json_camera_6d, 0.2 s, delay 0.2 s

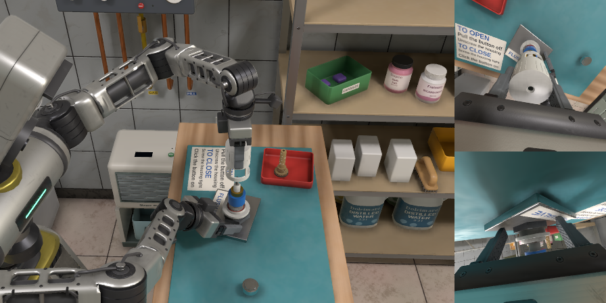R -8 167 1277, 60 12 79, -65 -52 56, 88. L 23 5 1160, -1 74 67, 9 67 -74, 57. Base. Camera 1018, 1 -74 -67
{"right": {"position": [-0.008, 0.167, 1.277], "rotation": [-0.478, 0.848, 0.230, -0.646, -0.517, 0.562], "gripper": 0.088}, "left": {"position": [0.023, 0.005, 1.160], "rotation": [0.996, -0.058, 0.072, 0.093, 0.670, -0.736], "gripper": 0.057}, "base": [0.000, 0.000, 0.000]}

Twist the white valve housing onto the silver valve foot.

{"right": {"position": [-0.009, 0.188, 1.292], "rotation": [-0.515, 0.837, 0.186, -0.641, -0.520, 0.564], "gripper": 0.088}, "left": {"position": [0.027, 0.034, 1.189], "rotation": [0.996, -0.055, 0.076, 0.093, 0.670, -0.737], "gripper": 0.047}, "base": [0.000, 0.000, 0.000]}
